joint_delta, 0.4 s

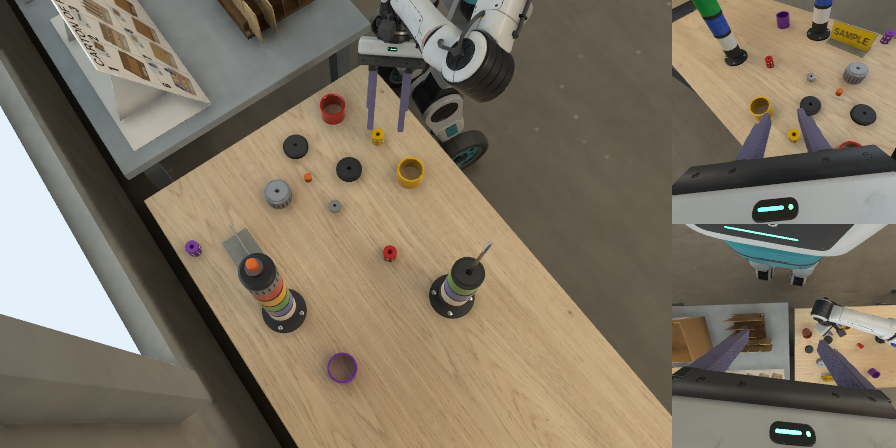R joints 128 4 -82 90 -52 98 -88, 301 52 482, 0 0 -100, 0 100 0, 128. L joints 69 45 -119 129 -150 110 155, 343 330 99, 37 61 -70, 86 -51 0, 50. Torso joints 388. Base. Camera 632 824 1132, -10 -31 -94, -91 41 -4

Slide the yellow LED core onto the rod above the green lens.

R500501500501500499500500 L448425515424503499525500 B500500500
